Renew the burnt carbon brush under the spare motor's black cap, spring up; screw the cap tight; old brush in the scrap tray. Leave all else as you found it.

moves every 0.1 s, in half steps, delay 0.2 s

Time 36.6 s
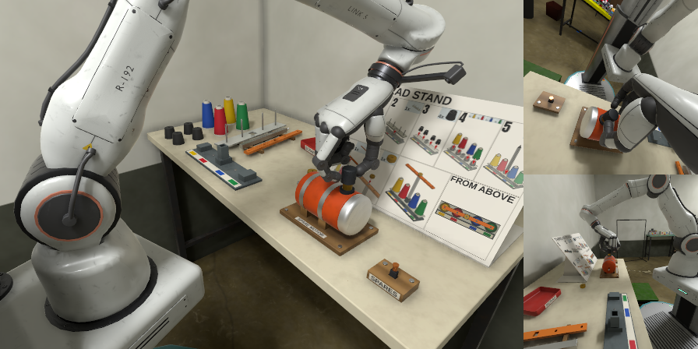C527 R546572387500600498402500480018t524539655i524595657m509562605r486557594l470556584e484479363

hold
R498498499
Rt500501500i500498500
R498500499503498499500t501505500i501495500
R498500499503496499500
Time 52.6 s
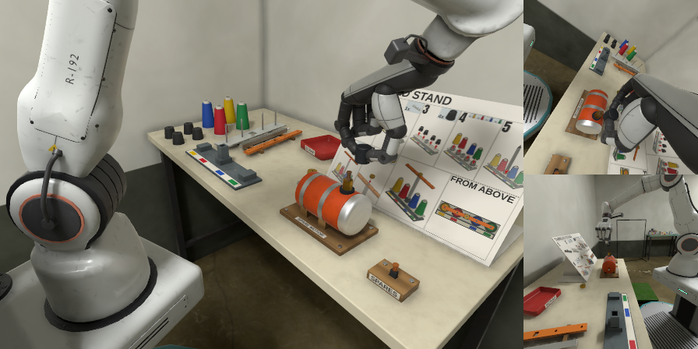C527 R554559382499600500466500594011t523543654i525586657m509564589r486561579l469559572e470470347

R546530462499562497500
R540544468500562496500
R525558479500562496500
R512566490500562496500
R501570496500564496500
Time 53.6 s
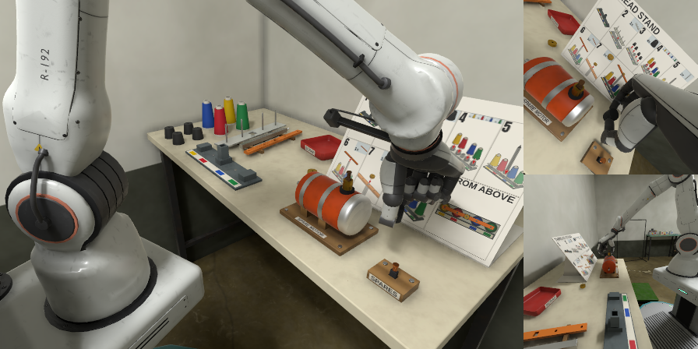C527 R567588372498600500574501568011t523543654i525586657m509564589r486561579l469559572e460466345

R497556501499510497500
R498544499
R498524499499500497500
hold
hold
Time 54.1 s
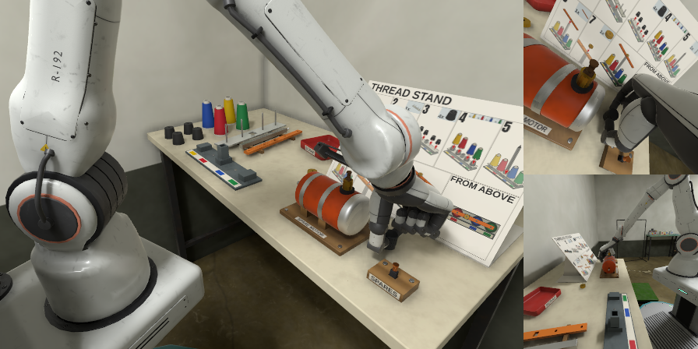C527 R567602372499600500581500559011t523543654i525586657m509564589r486561579l469559572e466468346

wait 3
R500498500
hold
R499500502
R499500502
hold
hold
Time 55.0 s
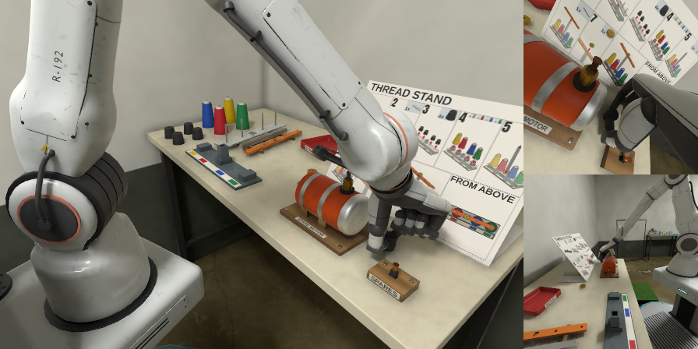C527 R567602372500600500581500559011t523543654i525586657m509564589r486561579l469559572e466468346

R498500499
R498504499
R500508500t502508497
R500508500
R498508499
R498508499
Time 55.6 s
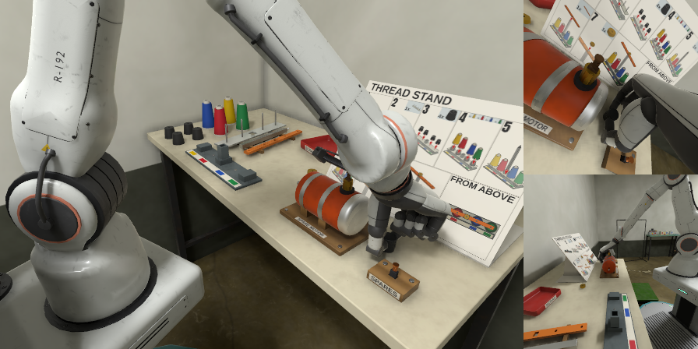C527 R567603372500600500581500559011t523543654i525586657m509564589r486561579l469559572e467468346

R498498499
hold
hold
hold
hold
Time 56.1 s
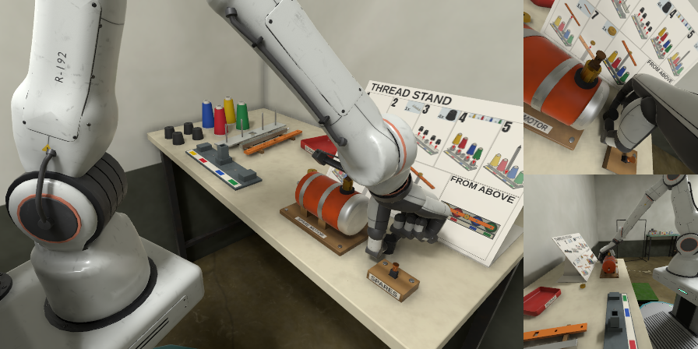C527 R567604372500600500581500559011t524543654i525586657m509564589r486561579l469559572e467469346

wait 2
Rt501504499i501496499
Rt500499500i500500501
Ri500501500
Rt500498500i500502500
Rt500498500i500502499
Rt500497500i500503499
Rt499493500i498509499m500498507r500499502l500499502
Rt500495500i499508500m500499508r500497509l501497508
Rt500498500m500499508r500498506l501498505
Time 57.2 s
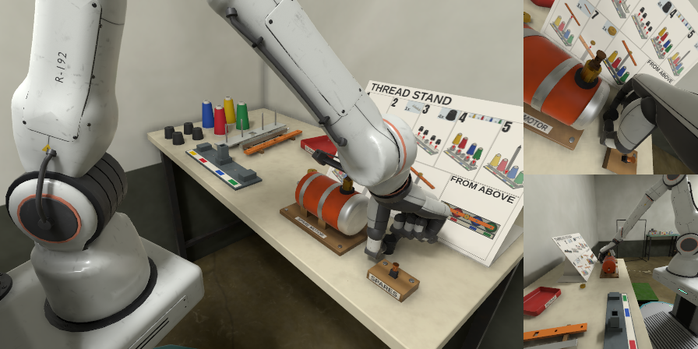C527 R567604372500600500581500559017t524539654i525590657m509564589r486561579l469559572e467469346

Rm499500509r500496506l502497505
R499498502t500501500m499500508r500497505l501498504
R499496502m500500506
R500490500m500500503r500500503
R498482499r500501502l501501502
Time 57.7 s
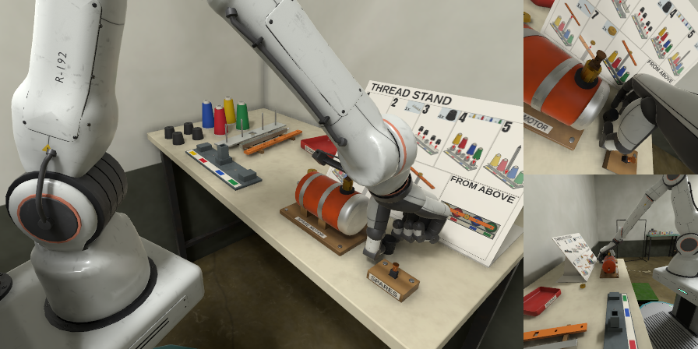C527 R567604372500600500581500559023t524536654i524597657m509562603r486556590l470554581e467468346

R498472499r500501502
R498462499r500501502l500501502
R498454499
R498446499
R498432499501502498500
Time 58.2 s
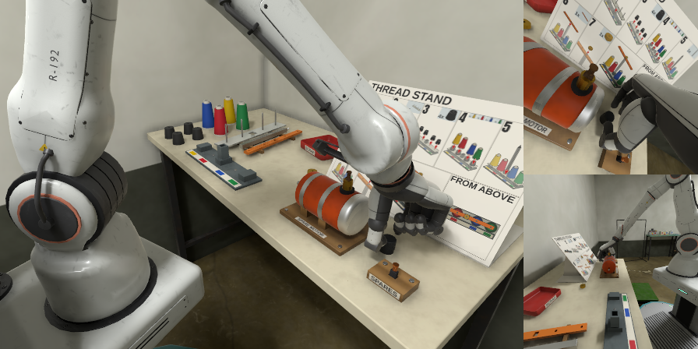C527 R567597372500600500581500559022t524536654i524597657m509562605r486557593l470555584e461467345

R498414499503506497500
R497404501503506497500
R495402502503506497500
R481408510503506497500
R461420524503506497500
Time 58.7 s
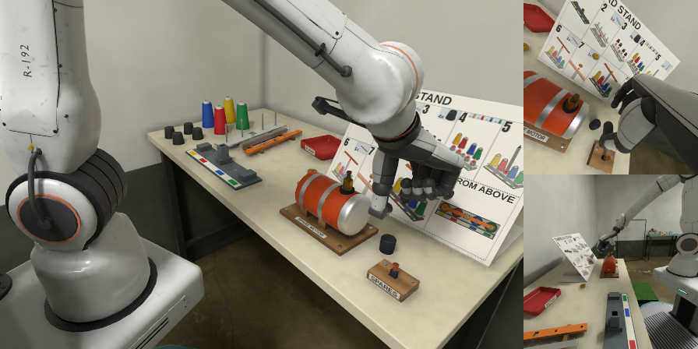C527 R567575372503600502583496556022t524536654i524597657m509562605r486557593l469555584e446464345

R445446539501506496500
R433476547501506496500
R436498546503504499500
R447510538502502501500
R465520525
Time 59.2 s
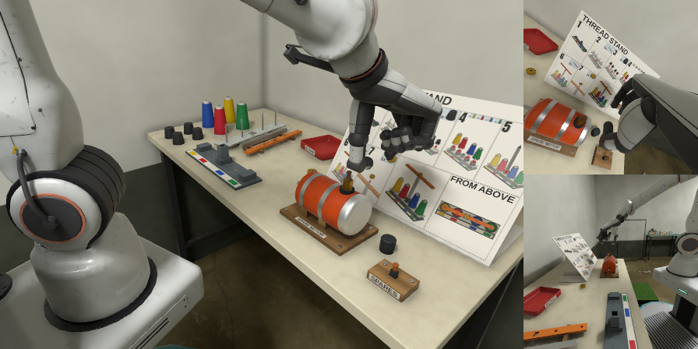C527 R554560382508600504586491550022t524536654i524597657m509562605r486557593l469555584e425464342

R482528513
R497522503
R500510500
hold
hold
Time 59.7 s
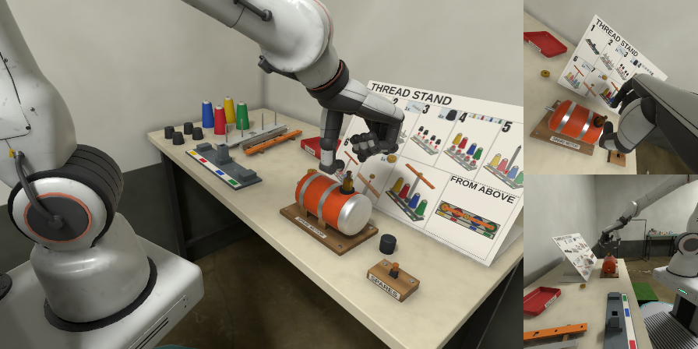C527 R548565386508600504586492550022t524536654i524597657m509562605r486557593l469555584e423465341

hold
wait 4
R500510500t500504500i500496499
R502518501t501505500i501495499
R502522501i501495500
R500522500t500503500i500495500
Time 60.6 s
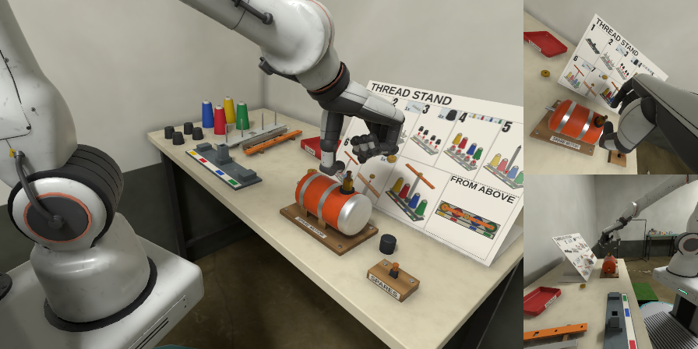C527 R548567386507600504586492550020t524538654i524595656m509562605r486557593l469555584e424464341

R498520499t500502500i500496500
R500516500i500497500
R500510500t500502500
Rt500499500
Rt500501500i500497499m500500499r500500499l501500499
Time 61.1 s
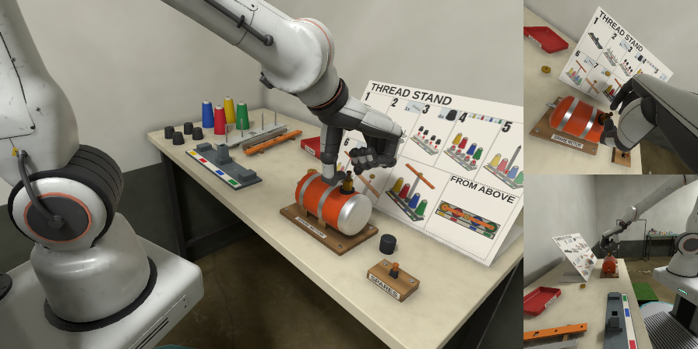C527 R548572386507600504586492550012t524542654i525589657m509562605r486557593l469555584e427464342

Rt500501500i500499500m500500501r500500501l501500500
Ri500498499m500500501r499500500
Rt500502500i500498500m500500501r500500501
Rt500505500i500495500
hold
Rt500504500i501495500
Rt500503500i501495500
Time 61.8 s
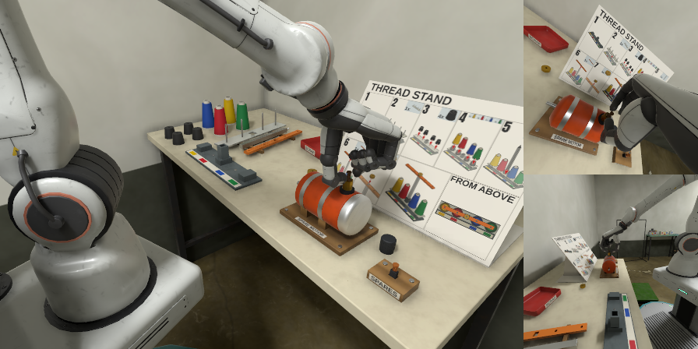C527 R548572386507600504586492550006t524546655i525586657m509562605r486557594l470555584e427464342

Ri501495500
Rt500503500i500495500
Rt500504500i500495500
Rt500504500i500495500
Rt500501499i500498499
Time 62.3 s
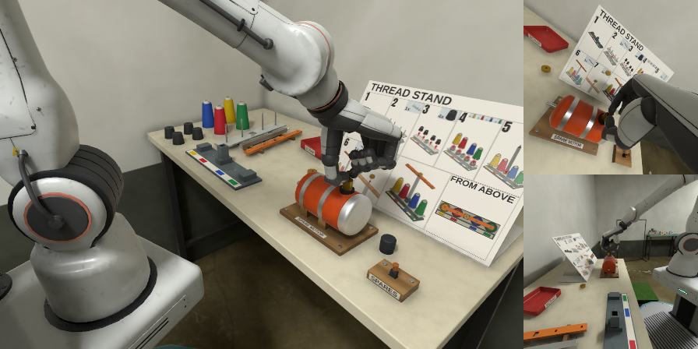C527 R548572386507600504586492550000t524550655i526579657m509562605r486557594l470555584e427464342

Rt501503497i501495496m500500497r500501497l500500498
Rt501507496i502492495m500499495r500500496l501500496
Rt501508496r500500496
Rt501508497i502492496m500500495r500500496l501501496
Ri501492496m500500495r500500496l501501496
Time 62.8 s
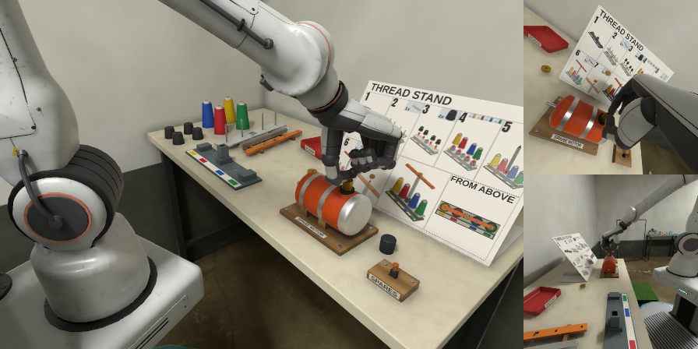C527 R548572386507600504586492550000t525552654i527577656m509561602r486557591l470556582e427464342

Rr500500496
Rm500500496r500501496l500501497
Rm500500496r499501496l500501497
hold
R498496499m500501496r499501496l500501497
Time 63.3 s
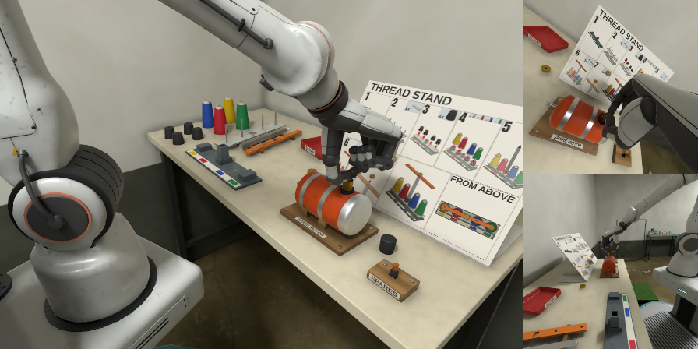C527 R548572386507600504586492550000t524553654i526577656m509561595r486558585l470557576e427464342

R498492499
R500486500
R500482500m500502498r500502499l500501499
R498480499
R498478499
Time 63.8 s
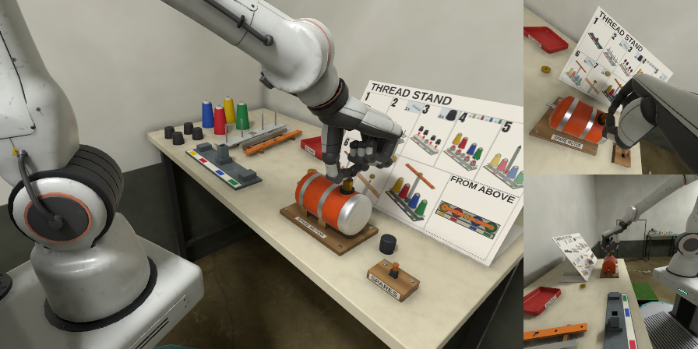C527 R548570386507600504586492550000t524553654i526577656m509562590r486558580l469558573e426464342

R499472502r500502499
R498466510
R490470539
R483478568
R480488588
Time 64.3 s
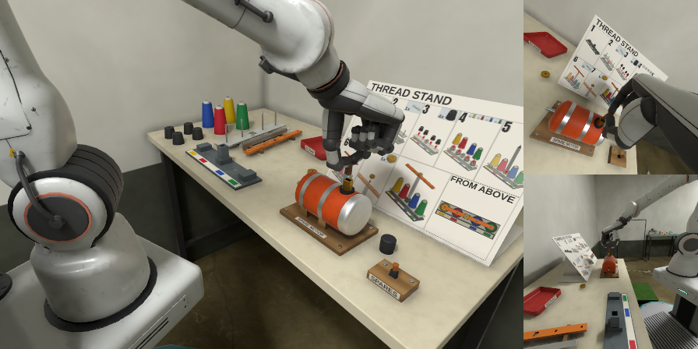C527 R547562390507600504586492550000t524553654i526577656m509564589r486561579l469559572e423465340

R478496599
R476500602
R477504600
R479506601
R480510604
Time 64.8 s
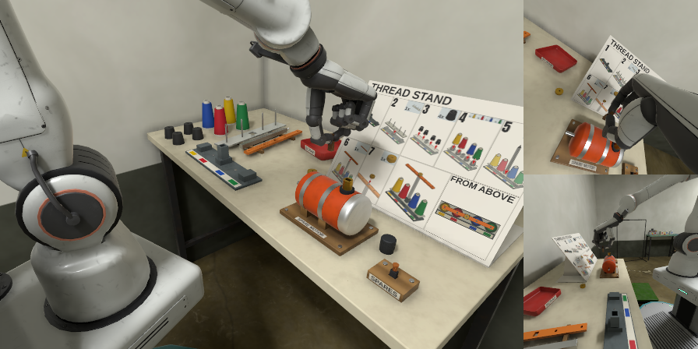C527 R542561413508600503586492550000t524553654i526577656m509564589r486561579l469559572e430464339

R481514602504500500500
R481518602
R484520599
R485522601
R491522599
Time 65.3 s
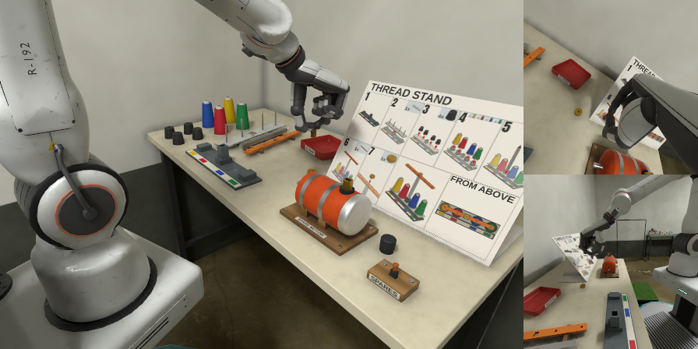C527 R537565442508600503586492550000t524553654i526577656m509564589r486561579l469559572e442464350

R498524597
R509526595
R522528594
R537530589
R548532582
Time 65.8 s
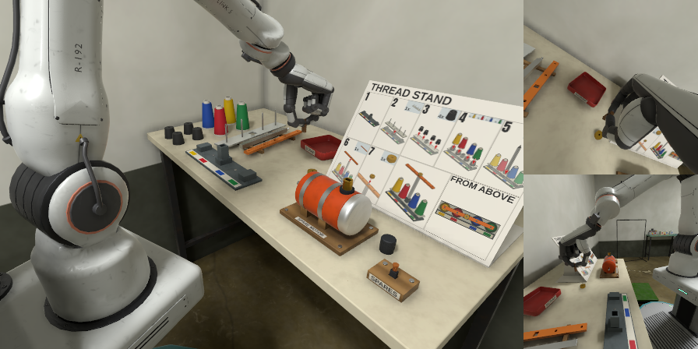C527 R537572469508600503586492550000t524553654i526577656m509564589r486561579l469559572e454469370

R558534578
R563532571
R562532562
R555532553
R540536534
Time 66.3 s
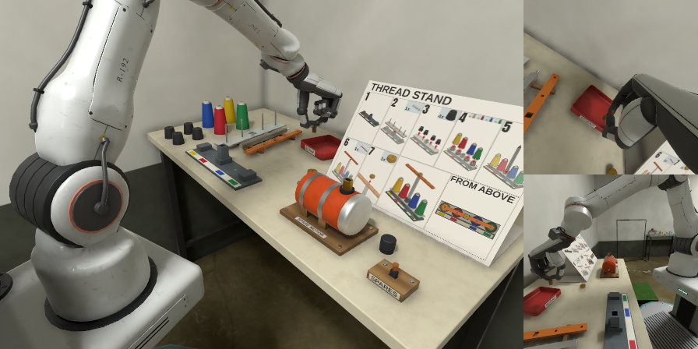C527 R551582492507600503586492550000t524553654i526577656m509564589r486561579l469559572e467482390

R525536518
R513522505
hold
hold
hold
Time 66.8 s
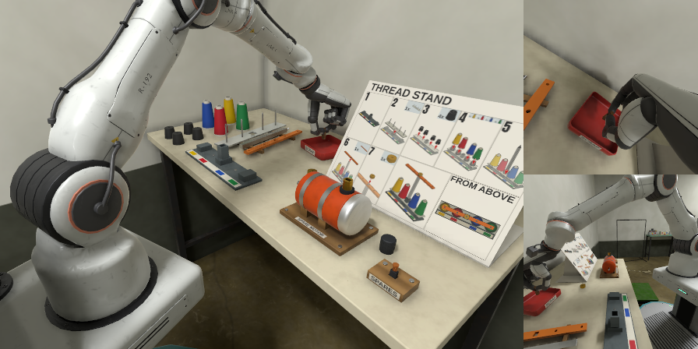C527 R558590499508600504586492550000t524553654i526577656m509564589r486561579l469559572e472489396

R501498498
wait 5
R500498496
hold
hold
hold
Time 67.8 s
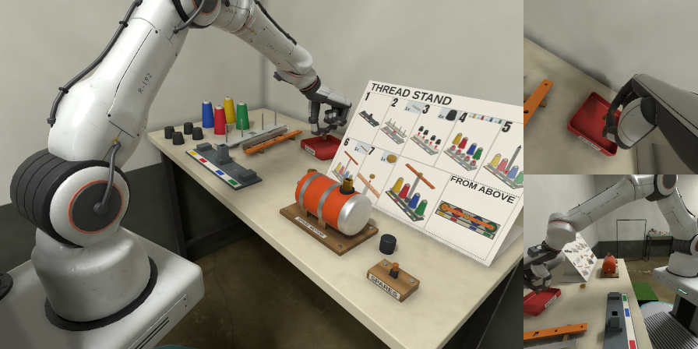C527 R558590499508600504586491550000t524553654i526577656m509564589r486561579l469559572e472489396

R500514500
R500530500
R499538497
R499530497
R501522498
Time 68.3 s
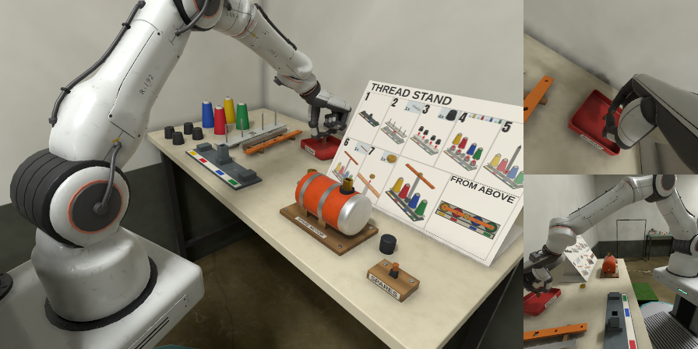C527 R558596499508600504586491550000t524553654i526577656m509564589r486561579l469559572e473491397

R501516498
R498510499
R498502499
hold
hold
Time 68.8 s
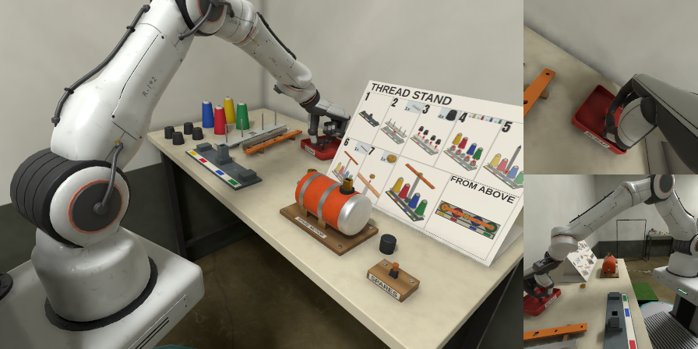C527 R558600499508600504586491550000t524553654i526577656m509564589r486561579l469559572e474492399

Rt501504499i501496498
R501496498t501500500i500499500
Rt500499500i500501500
Rt500498500i500502500
Rt500498499i500502499
Rt500497500i500503500
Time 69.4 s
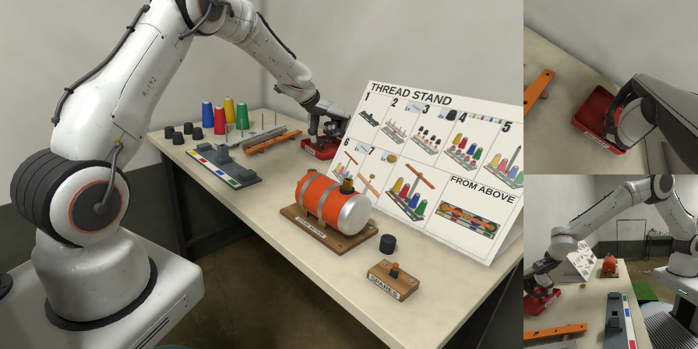C527 R559600499508600504586491550000t525551654i526578657m509564589r486561579l469559572e474492398

Rt500492500i499510500m500498506r500497504l501498504
Rt499487501i498515500m500497510r500496505l500498504
Rt499487502i498515500m500498512r500497509l501497508
Rt499493501m500500509r500499506l500499505
Rt500498500m500501506l501500505
